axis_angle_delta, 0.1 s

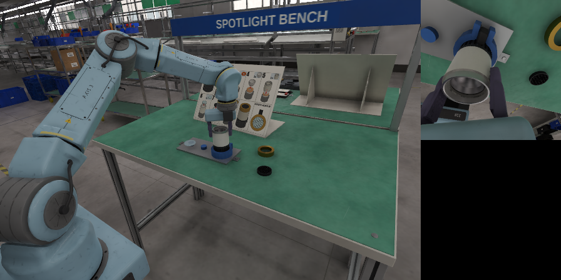R 637 -57 96, 0 0 -100, 57 -82 0, 58. Base. Camera 1 -463 457, 70 54 -46, 58 -81 -8

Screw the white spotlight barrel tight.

position: -1.1 -0.4 0.0; rotation: 0.00 0.00 -1.00 24.5; gripper: 4.8
base: 0.0 0.0 0.0
